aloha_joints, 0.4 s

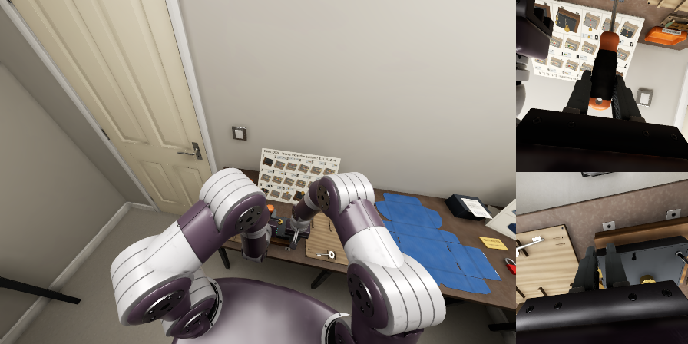R joints -21 25 43 94 -1 18 21, 384 -66 993, 1 0 -100, -2 100 0, 15. L joints -38 0 56 122 34 -61 0, 406 56 1135, 88 -7 -47, 7 100 -2, 32. Torso joints 869. Base. Camera 19 18 1748, 69 15 -70, 22 -98 0
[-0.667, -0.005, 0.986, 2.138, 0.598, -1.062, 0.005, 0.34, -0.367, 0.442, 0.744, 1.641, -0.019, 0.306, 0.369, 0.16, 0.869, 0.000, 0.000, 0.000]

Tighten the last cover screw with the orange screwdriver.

[-0.340, -0.053, 1.029, 2.170, -0.036, -1.072, 0.004, 0.21, -0.367, 0.442, 0.743, 1.641, -0.020, 0.309, 0.369, 0.16, 0.869, 0.000, 0.000, 0.000]
